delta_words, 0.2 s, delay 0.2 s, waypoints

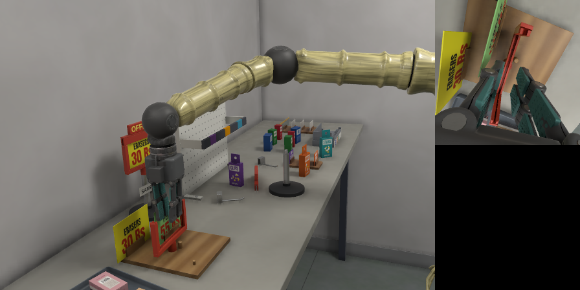R -145 419 933, 0 100 0, 93 0 -38, 22. Base. Camera 539, -1 26 96, 100 6 0

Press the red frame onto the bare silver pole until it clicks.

R down 56 tipnear 1 cw 1 B500500500
